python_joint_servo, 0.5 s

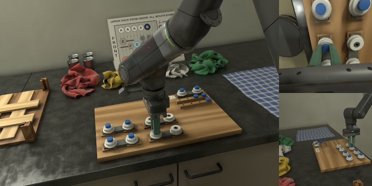R joints -43 47 80 0 54 120, 501 319 918, 0 0 -100, 97 22 0, 17. Torso joints 486. Base. Camera -99 319 1375, 88 6 -48, 3 -100 -8
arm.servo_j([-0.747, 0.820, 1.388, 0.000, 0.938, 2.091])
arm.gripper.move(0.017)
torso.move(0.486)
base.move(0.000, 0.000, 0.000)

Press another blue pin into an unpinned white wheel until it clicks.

arm.servo_j([-0.744, 0.815, 1.389, 0.001, 0.940, 2.088])
arm.gripper.move(0.030)
